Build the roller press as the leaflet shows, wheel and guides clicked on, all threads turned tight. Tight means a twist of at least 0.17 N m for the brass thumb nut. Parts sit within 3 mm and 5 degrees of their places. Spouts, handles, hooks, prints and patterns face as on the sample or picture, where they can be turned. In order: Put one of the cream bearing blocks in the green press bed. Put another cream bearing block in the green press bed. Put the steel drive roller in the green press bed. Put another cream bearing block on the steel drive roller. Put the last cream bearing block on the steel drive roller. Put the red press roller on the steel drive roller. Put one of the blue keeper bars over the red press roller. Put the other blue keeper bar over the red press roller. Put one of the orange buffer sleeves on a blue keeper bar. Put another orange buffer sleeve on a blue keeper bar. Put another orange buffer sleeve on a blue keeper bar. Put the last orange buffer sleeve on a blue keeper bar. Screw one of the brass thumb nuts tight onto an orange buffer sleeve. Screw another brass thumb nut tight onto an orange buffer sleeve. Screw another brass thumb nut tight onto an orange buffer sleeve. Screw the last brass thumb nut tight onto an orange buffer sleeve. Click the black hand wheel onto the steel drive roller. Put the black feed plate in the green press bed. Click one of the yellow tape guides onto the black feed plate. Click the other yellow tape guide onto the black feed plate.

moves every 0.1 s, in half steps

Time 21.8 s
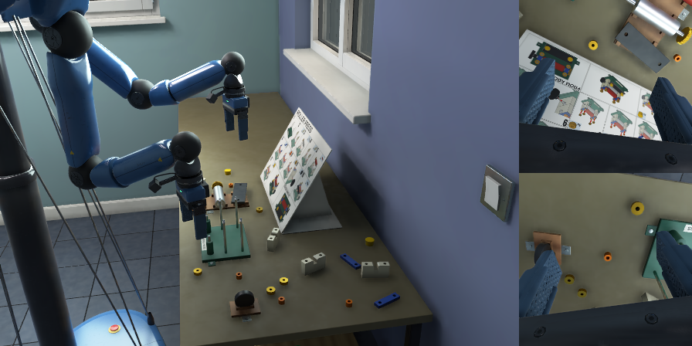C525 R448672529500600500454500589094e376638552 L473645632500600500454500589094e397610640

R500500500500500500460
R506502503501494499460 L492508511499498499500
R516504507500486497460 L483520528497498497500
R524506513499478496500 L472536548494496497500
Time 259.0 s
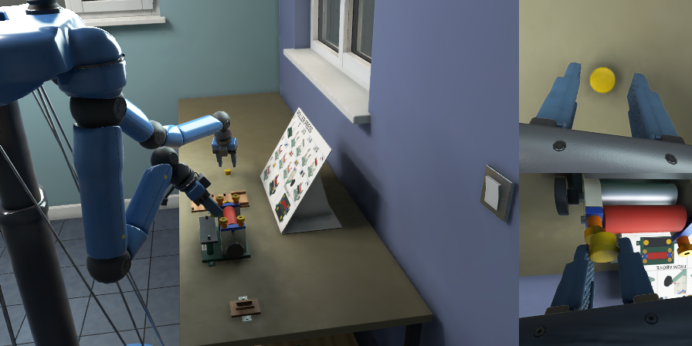C525 R458682567553582523460500592027e404667485 L457709719504594534599500488048e400645640

R475580500
R492568500
R497544500
R497520500
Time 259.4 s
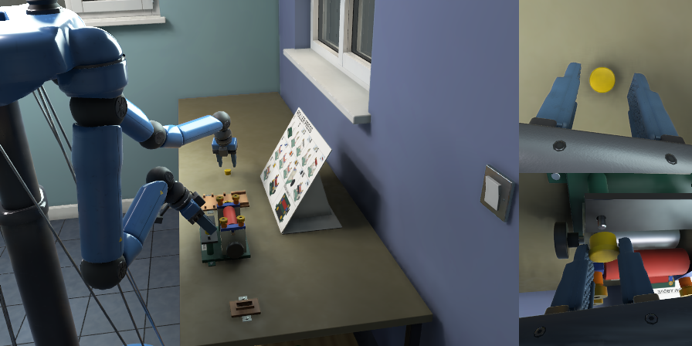C525 R455696567553582523460500592027e403666479 L457709719504594534599500488048e400645640

hold
hold
hold
hold
R500502500
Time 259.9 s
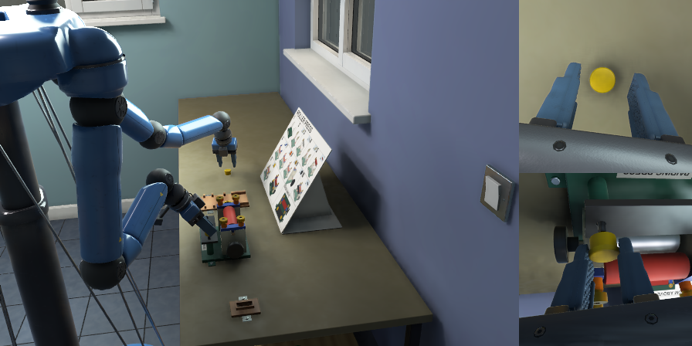C525 R454697567553582523460500591027e403665478 L457710719504594534599500488048e400645640

R499504501
R497506500
R500506500
R500506500
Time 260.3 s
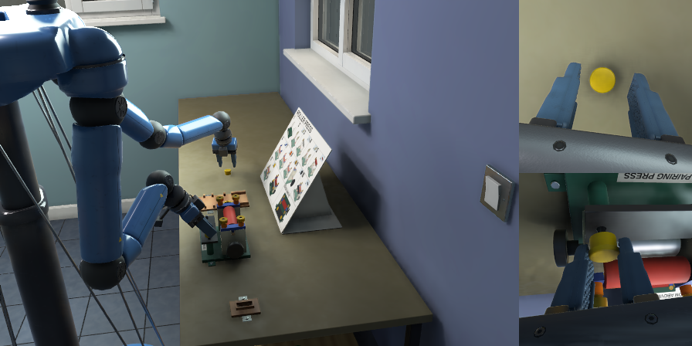C525 R454698568553582523460500591027e403665478 L457709719504594534599500488048e400645640

R500506500
R500506500
R500506500
hold
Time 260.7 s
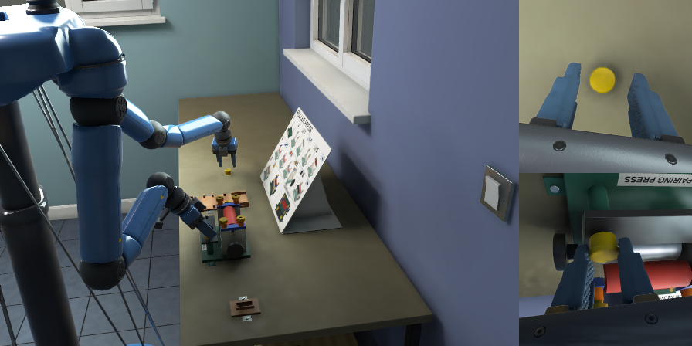C525 R454700568553582523460500591027e403665478 L457709719504594534599500488048e400645640

hold
R500508500
R499518499
R500520500
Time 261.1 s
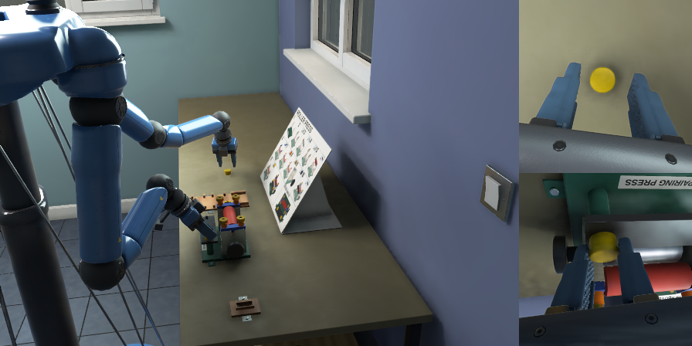C525 R454700568553581524460500592027e403665478 L457709719504594534599500488048e400645640

R499524499
R500530500
R500534500
R500534500
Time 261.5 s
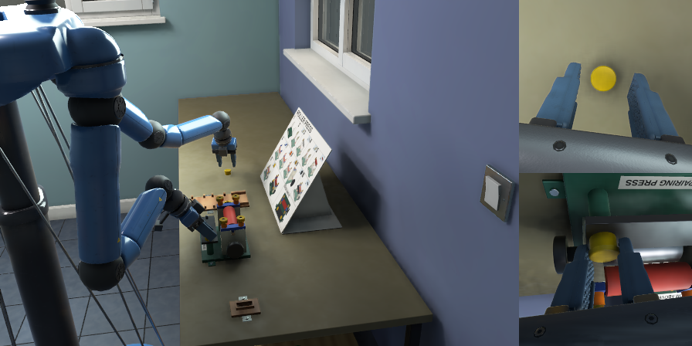C525 R454701567554581524460500592027e403665477 L456709718504594535599500488048e400645640

R500532500
R500520500
R500508500
R500500500
R500494500
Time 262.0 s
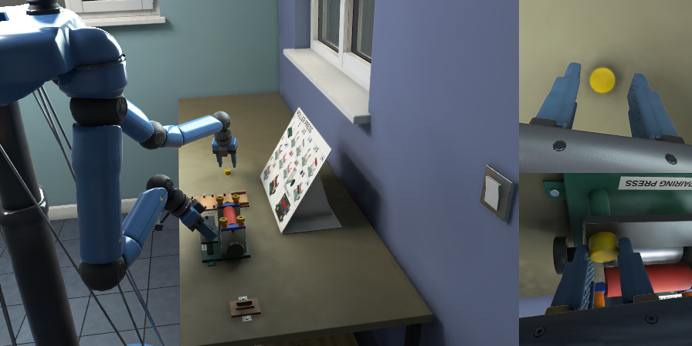C525 R454701568553581523460500592027e403665477 L457710719504594534599500488048e400645640

hold
hold
hold
hold
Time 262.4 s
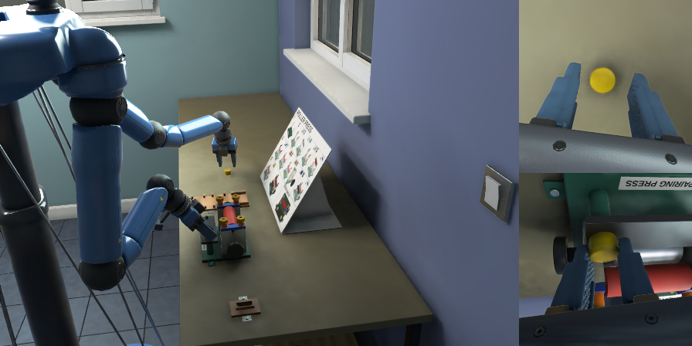C525 R454701568553582523460500591027e403665478 L457709719504594534599500488048e400645640

R500496500500500500510 L499516504
R500498500 L497532506500498500500
L499536504
L501530501
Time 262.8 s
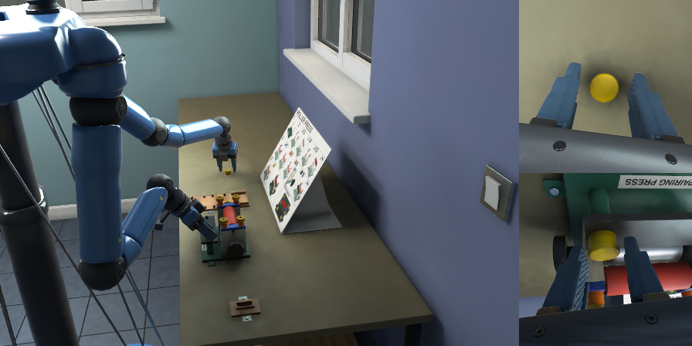C525 R454700568553582523460500592037e403665478 L456716720503594534599500489048e401643642

L500518500
hold
hold
L499498499500500500471
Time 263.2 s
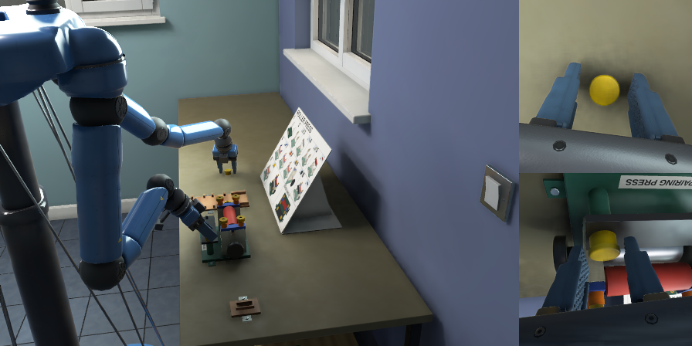C525 R454700568553582523460500592037e403665478 L456717720504594534599500489048e402643642

hold
hold
hold
L500500500
